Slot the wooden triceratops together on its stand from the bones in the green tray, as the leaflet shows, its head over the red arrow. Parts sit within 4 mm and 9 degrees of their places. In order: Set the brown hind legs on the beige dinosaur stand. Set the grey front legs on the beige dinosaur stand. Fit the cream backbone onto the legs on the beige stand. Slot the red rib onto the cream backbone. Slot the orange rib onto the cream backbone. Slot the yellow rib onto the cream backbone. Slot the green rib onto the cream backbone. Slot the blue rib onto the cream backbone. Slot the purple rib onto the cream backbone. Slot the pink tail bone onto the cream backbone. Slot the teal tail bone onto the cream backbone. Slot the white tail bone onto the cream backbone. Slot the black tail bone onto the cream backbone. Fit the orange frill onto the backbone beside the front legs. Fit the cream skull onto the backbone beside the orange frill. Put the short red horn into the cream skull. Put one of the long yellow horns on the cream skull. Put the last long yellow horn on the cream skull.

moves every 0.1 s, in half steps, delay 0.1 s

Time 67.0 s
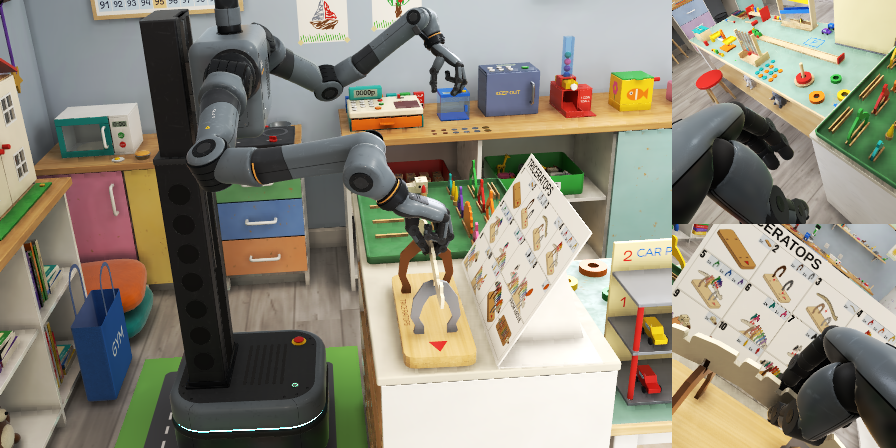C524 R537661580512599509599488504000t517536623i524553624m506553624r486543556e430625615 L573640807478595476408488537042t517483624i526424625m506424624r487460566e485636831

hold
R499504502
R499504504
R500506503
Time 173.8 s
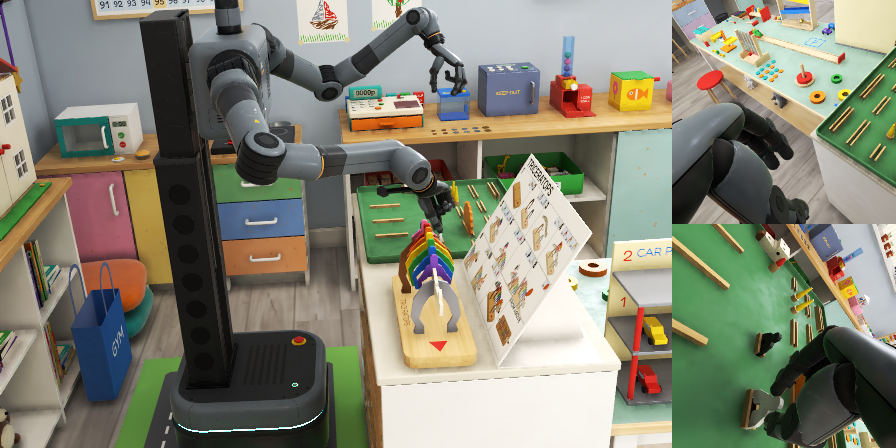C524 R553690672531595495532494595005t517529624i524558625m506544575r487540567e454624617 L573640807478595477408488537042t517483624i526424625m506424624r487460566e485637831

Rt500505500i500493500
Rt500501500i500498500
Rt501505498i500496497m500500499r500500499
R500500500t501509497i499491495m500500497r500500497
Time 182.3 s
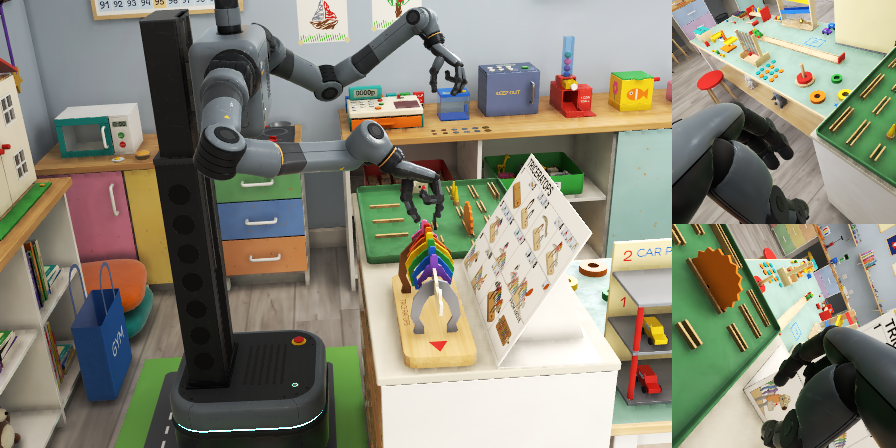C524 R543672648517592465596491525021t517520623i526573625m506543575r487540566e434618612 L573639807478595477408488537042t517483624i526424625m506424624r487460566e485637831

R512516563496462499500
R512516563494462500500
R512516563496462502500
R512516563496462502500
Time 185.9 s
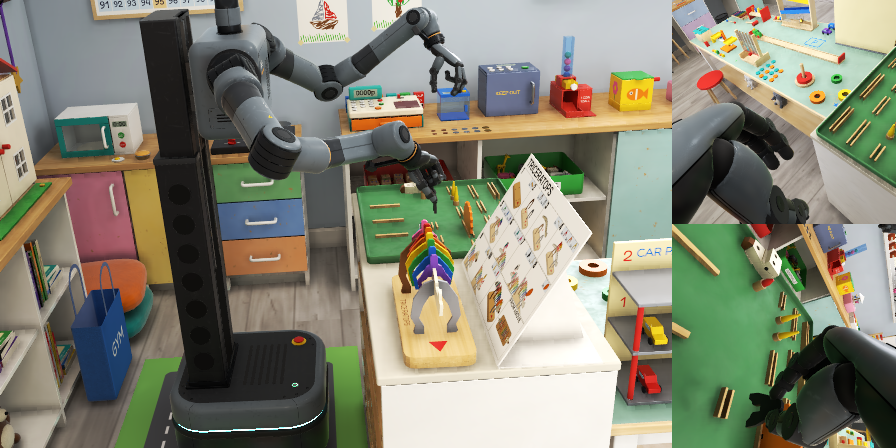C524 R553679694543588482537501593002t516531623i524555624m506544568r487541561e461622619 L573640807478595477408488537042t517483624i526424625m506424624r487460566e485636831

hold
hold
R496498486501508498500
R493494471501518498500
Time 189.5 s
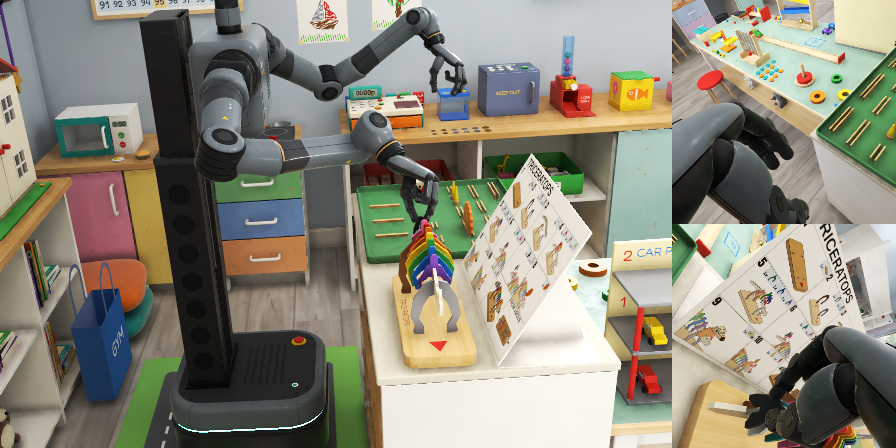C524 R537664624497589455593486467002t517531623i524555625m506544567r487541560e434620613 L573639807478595477408488537042t517483624i526424625m506424624r487460566e485636831

R500522500
R500524500
R500522500
R500514500
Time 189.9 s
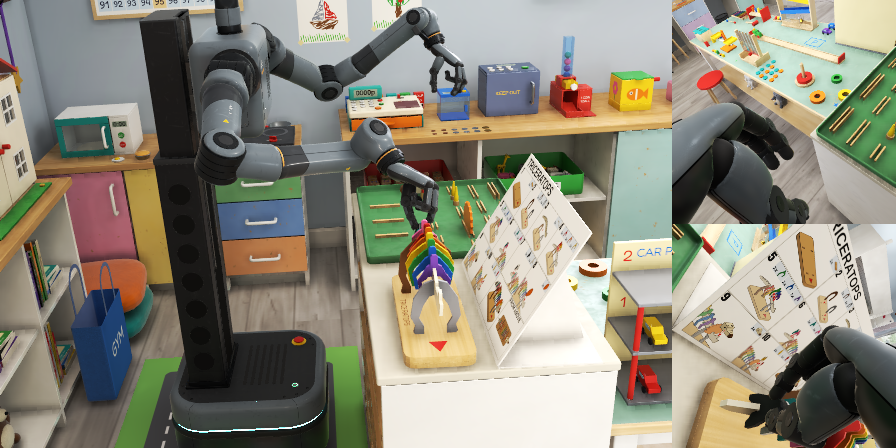C524 R537668624497589455593486467002t517531623i524555625m506544567r487541560e434622613 L573640807478595477408488537042t517483624i526424625m506424624r487460566e485636831

hold
hold
hold
Rt500502500i500497499
Rt500499500i500499500
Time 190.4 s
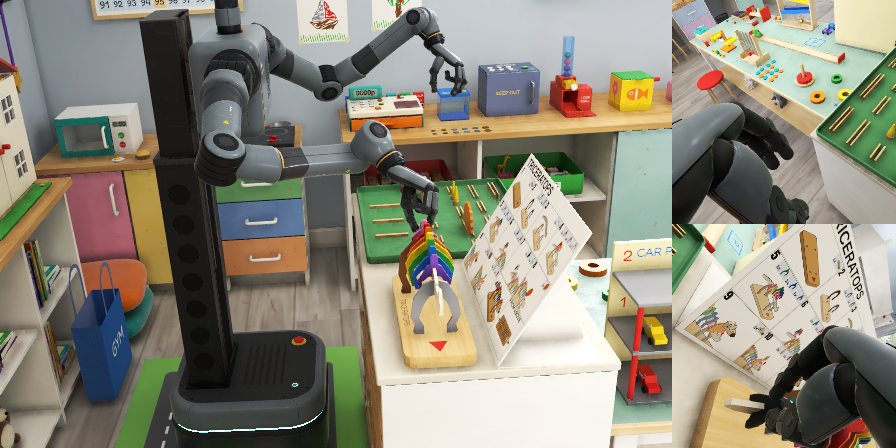C524 R537668624498589455593486467002t517531623i524555625m506544567r487541560e433622614 L573640807478595477408488537042t517483624i526424625m506424624r487460566e485636831

Ri500501500
Rt500499500i500502500
Rt500498500i500503500
Rt500497500i500503500
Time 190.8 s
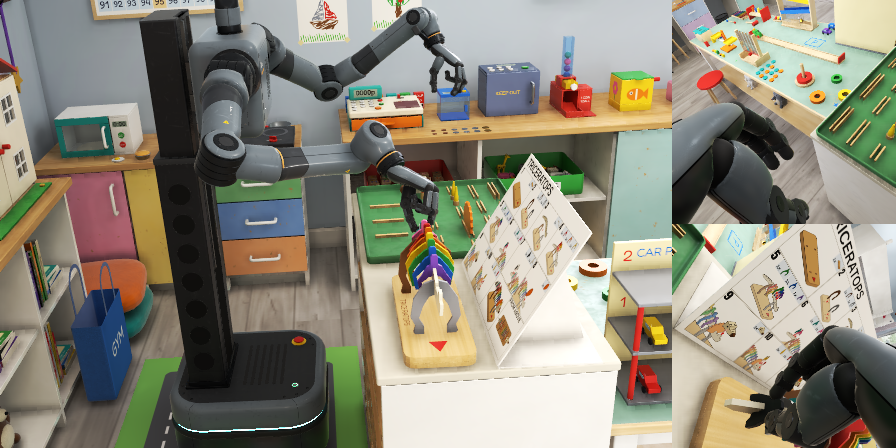C524 R537668624497589455593486467005t517530624i524557625m506544567r487541560e433622614 L573640807478595477408488537042t517483624i526424625m506424624r487460566e485636831

Rt500496500i500504500
Rt500499500i500506500m500499504r500499503
Rt500501500m500500505r500499505
Rm500500506r500499505
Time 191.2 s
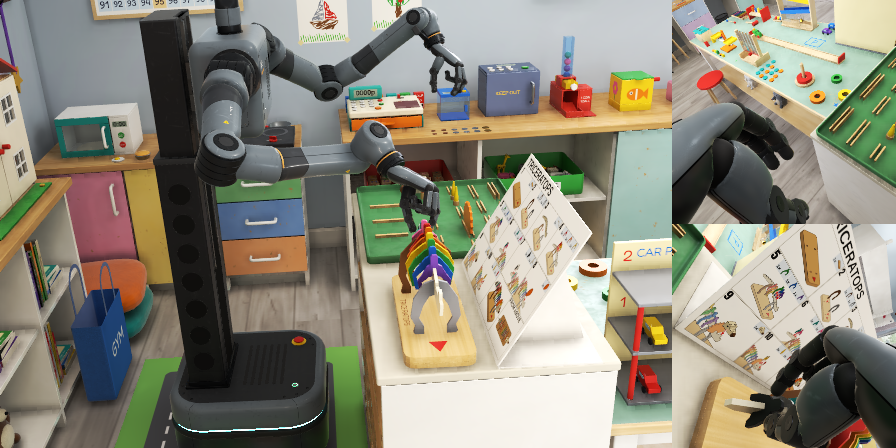C524 R537668624497589455593486467010t517527624i525563625m506544570r487540562e433622614 L573640807478595477408488537042t517483624i526424625m506424624r487460566e485636831

R500490500m500500504r500500504
R500468500t500501500m500500503
R500452500
R500450500r500500501e502472491
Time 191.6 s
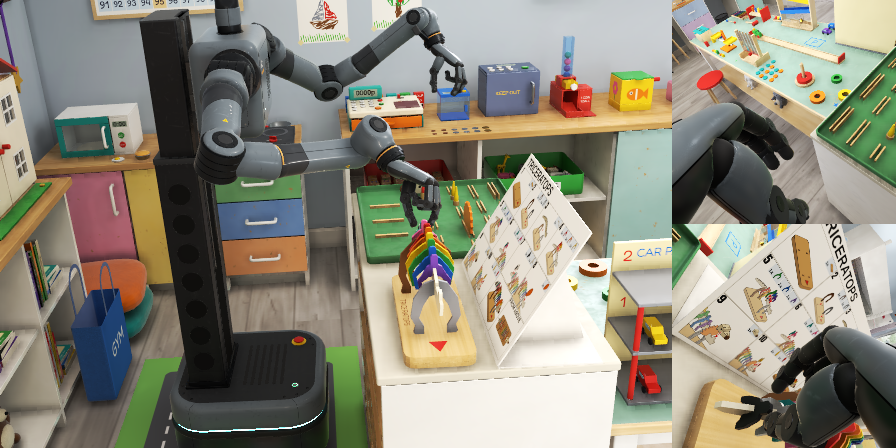C524 R537662624498589455593486467009t517528624i525564625m506544574r487540566e433620613 L573640807478595477408488537042t517483624i526424625m506424624r487460566e485636831

R500464500
R500484500
hold
hold
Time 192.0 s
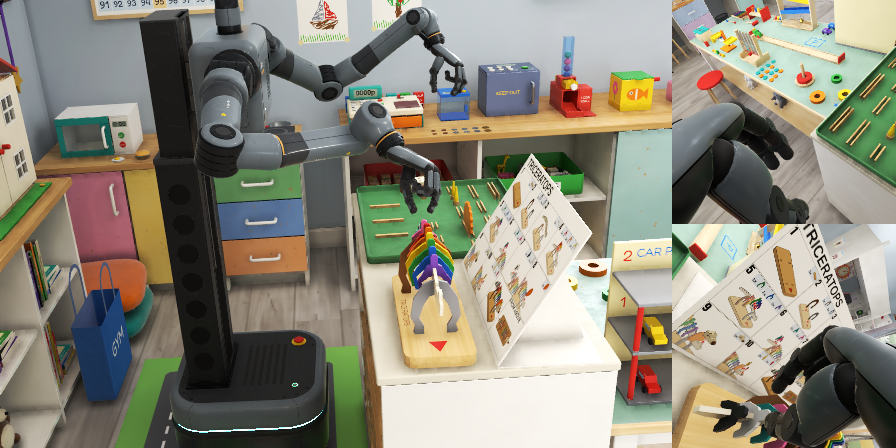C524 R537657624498589455593486467009t517529624i525564625m506544575r487540567e434617612 L573640807478595477408488537042t517483624i526424625m506424624r487460566e485637831

hold
Rt500499500i500502500m500500501
Rt500490502i501513503m500501512
Rt500476502i503528502m500510532
Rt500465499i503533499m500538546
Rt501470498i503529496m500560537
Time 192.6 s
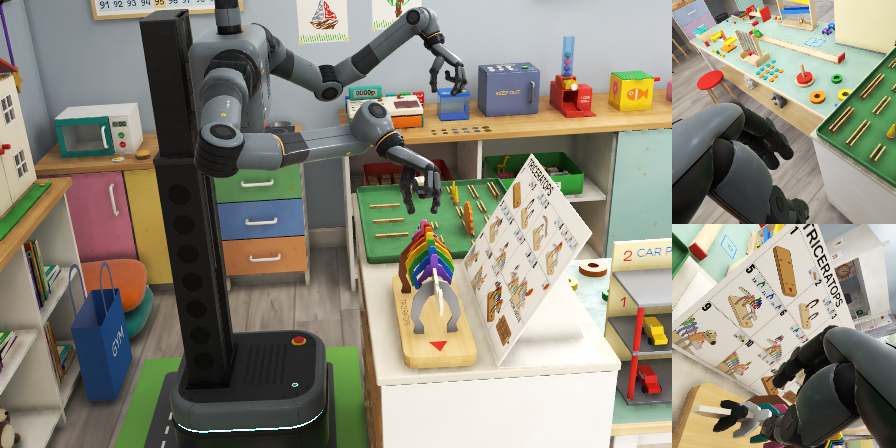C524 R537657624497589455593486467035t517514626i527583628m506547597r487540567e434617612 L573640807478595477408488537042t517483624i526424625m506424624r487460566e485637831

Rt500479496m500546519
Rm500527502
Rm500512499
hold
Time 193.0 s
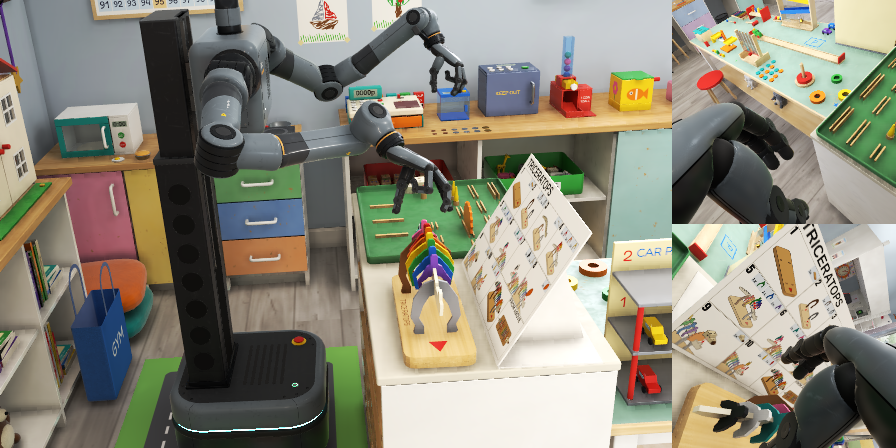C524 R537657624498589455593486467096t517488622i529605624m506601625r487540567e434617612 L573640807478595477408488537042t517483624i526424625m506424624r487460566e485637831

hold
hold
hold
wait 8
R511508520504496498500t500512502i499491501m500495500
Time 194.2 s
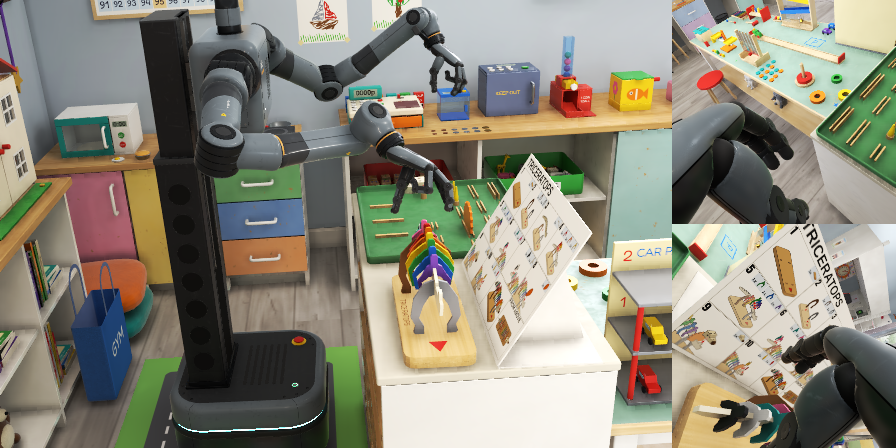C524 R537657624497589455593486467096t517487622i529606624m506607625r487540567e434617612 L573640807478595477408488537042t517483624i526424625m506424624r487460566e485637831

R523514541508492499500t500518502i499486501m500489500
R536518560513488500500t500517501i499486500m500488500
R544522575516486500500t500512500i499489500m500488500
R547524580517486499500t500511500i499488500m500488500
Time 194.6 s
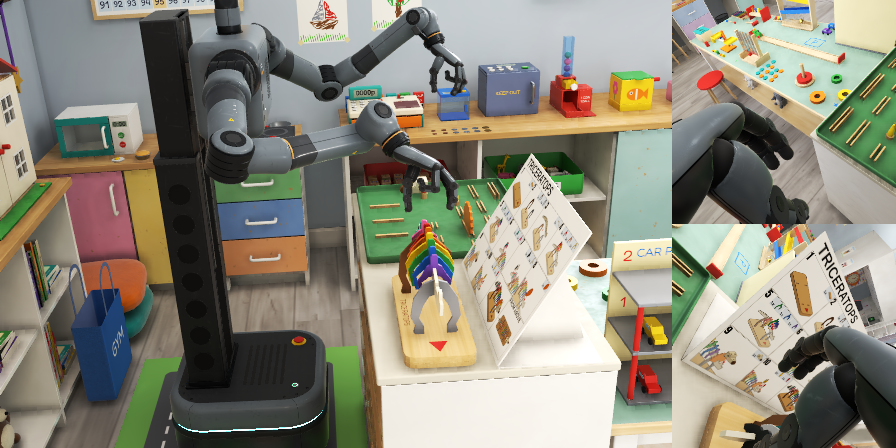C524 R543660634500592461595488472073t517504624i528591625m506596625r487540567e438621613 L573639807478595477408488537042t517483624i526424625m506424624r487460566e485637831

R548526583518484497500t500513500i499487500m500488500
R548526583518484497500t500515500i499488500m500488500
R546526582518484497500i499489500m500488500e546530526
R547526580517484499500t500502500i500495500m500488500e548526528
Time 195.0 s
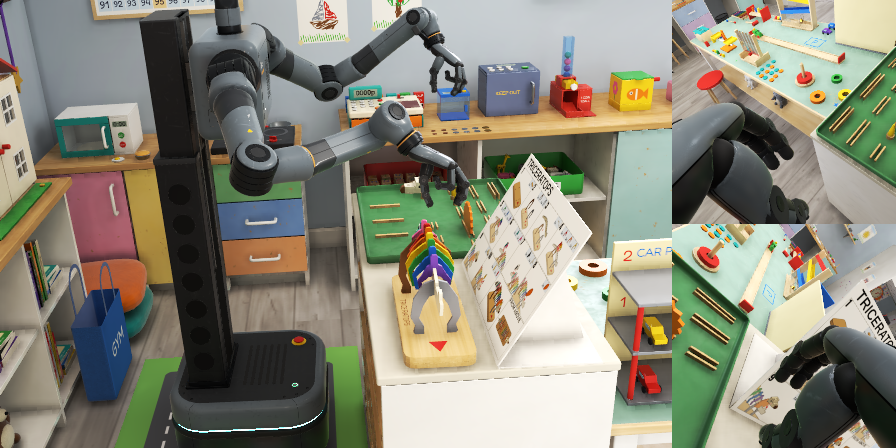C524 R554666654505597475598490483040t517521624i526575625m506580625r487540567e452632620 L573639807478595477408488537042t517483624i526424625m506424624r487460566e485637831

R547526580517484499500t500501500i500496500m500495500
R548526583518484497500t500501500m500495500
R547526580518484497500t500503499i500497499m500499499
R547526580518484497500t500501500i500499500m500498500
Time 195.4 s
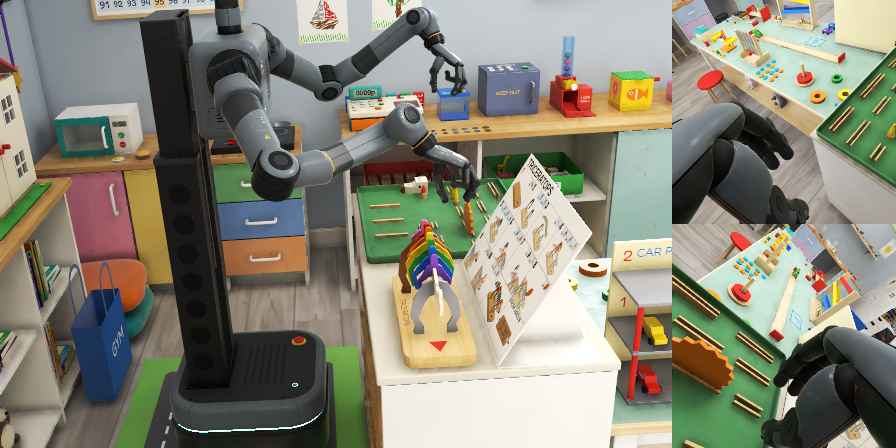C524 R563671670508599487599491492034t517522624i526571625m506573625r487540567e459637626 L573640807478595477408488537042t517483624i526424625m506424624r487460566e485637831

R544524575517484499500t500502500i500499500m500499500
R537520561514488499500t500505499i500498500m500497499r500500498
R526514543511492499500t500501500i500499500m500499500r500500501
R512508523507496498500t500499500i500501500r500500501
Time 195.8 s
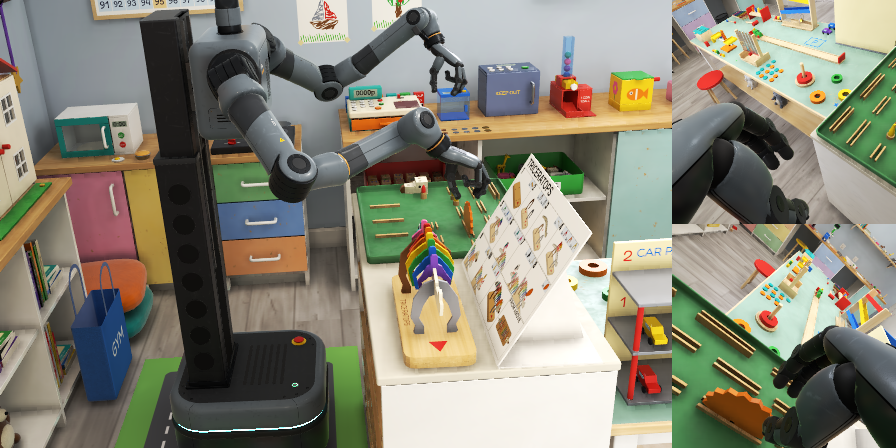C524 R572675686508600498600492501028t517525623i526569624m506570624r487540566e468641634 L573640807478595477408488537042t517483624i526424625m506424624r487460566e485637831

Rr500500501
hold
hold
hold
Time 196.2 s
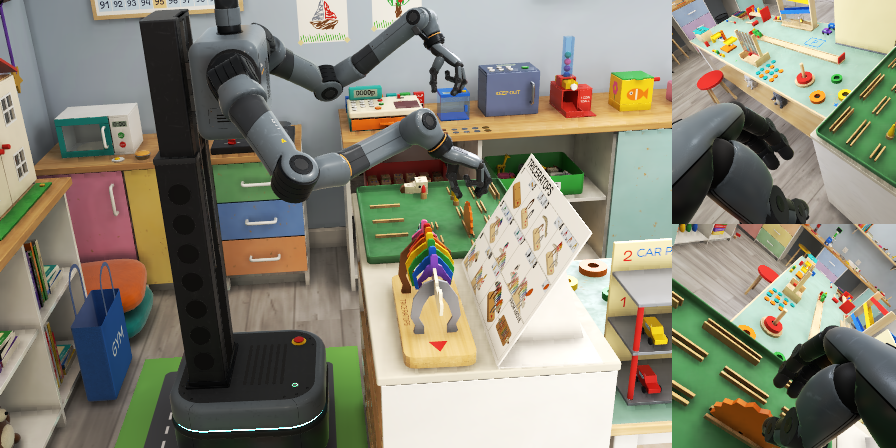C524 R573676688509600501600491502031t517523623i526571625m506571624r487540567e469642636 L573639807478595477408488537042t517483624i526424625m506424624r487460566e485637831

hold
R500520500t500505500i500496500m500495500
R501536498
R500542500i500496500m500495500
R500536500t500504500i500495500m500495500e496504502
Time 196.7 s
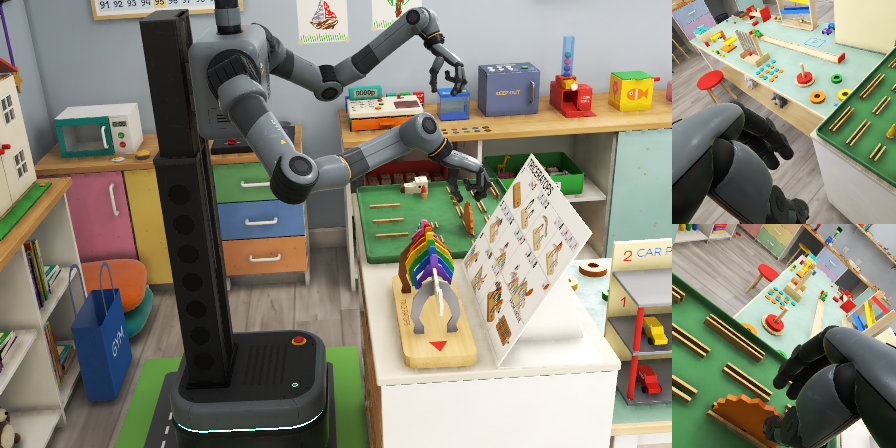C524 R573679687509600500600491502025t517526623i525568625m506567625r487540567e468643637 L573639807478595477408488537042t517483624i526424625m506424624r487460566e485637831

R500530500m500495500e497500500
R500520500t500503500i500495500m500495500
R498512499t500504500i500495500m500495500
Ri500495500m500495500
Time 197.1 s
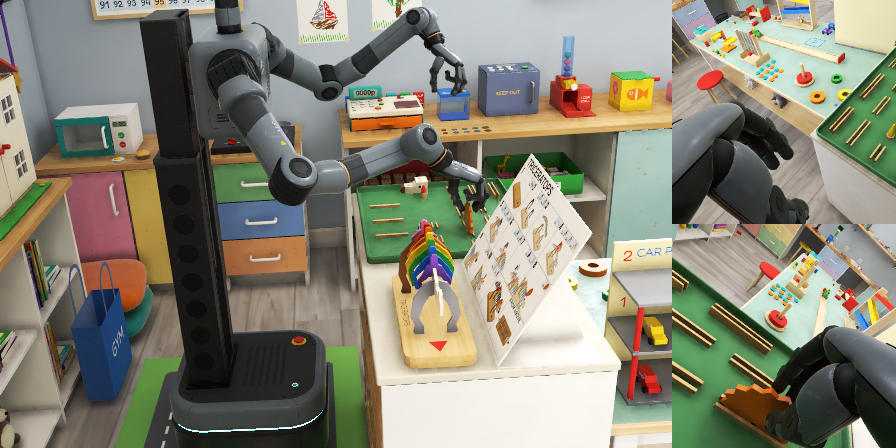C524 R573686687509600501600491502015t517531623i525562625m506561625r487540567e468644637 L573639807478595477408488537042t517483624i526424625m506424624r487460566e485636831

R500502500t500504500i500495500m500495500
Rt500504500i500495500m500495500
Rt500504500i500495500m500495500
Rt500504500i499495500m500495500
